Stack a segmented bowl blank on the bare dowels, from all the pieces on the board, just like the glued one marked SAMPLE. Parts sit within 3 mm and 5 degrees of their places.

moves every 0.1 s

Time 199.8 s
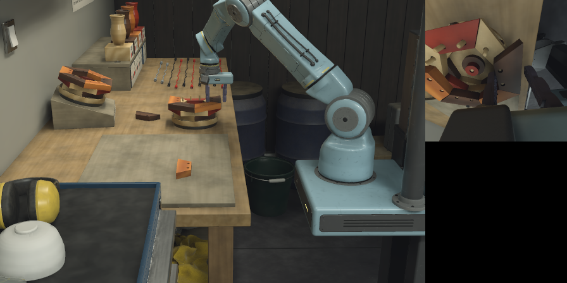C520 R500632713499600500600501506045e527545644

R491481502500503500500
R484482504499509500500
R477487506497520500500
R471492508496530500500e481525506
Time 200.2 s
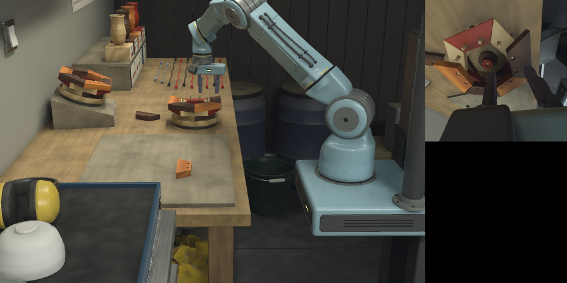C520 R492625715499600498599501485046e526547644

R469496509496534501500e480528508
R469498509496536501500
R469498509496536502500
R468500509496537503500
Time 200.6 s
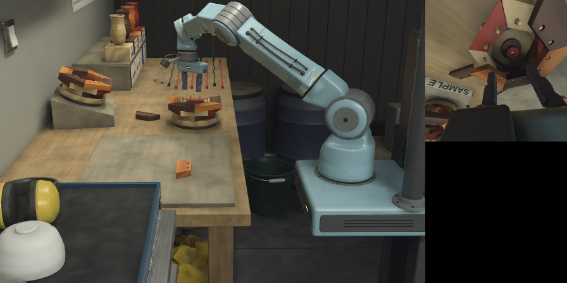C520 R478624718494600494577500436048e518559648

R469501509497536504500
R469501510497536504500
R468503511498536505500
R469505511499536505500
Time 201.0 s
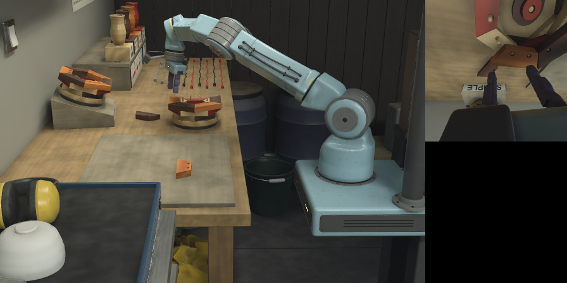C520 R466625722487599495538500408048e514570653

R470507510499537505500
R471510510500537505500
R473515510501536505500
R477519509501533505500
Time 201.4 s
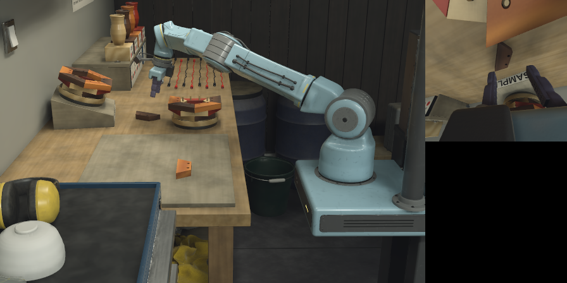C520 R453631726479598505478500402048e511581656

R482524508501528504500
R488526506502521503500
R493521503502511502500
R498515501
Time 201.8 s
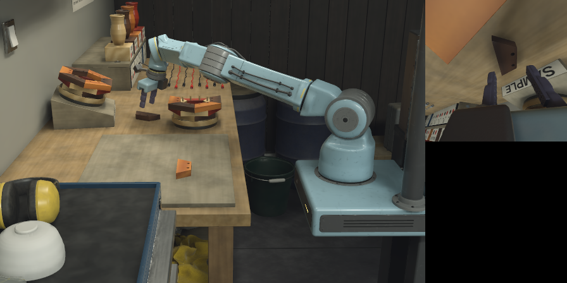C520 R448640728478597512454500411048e508590655

R500507501
hold
hold
hold
R499504500
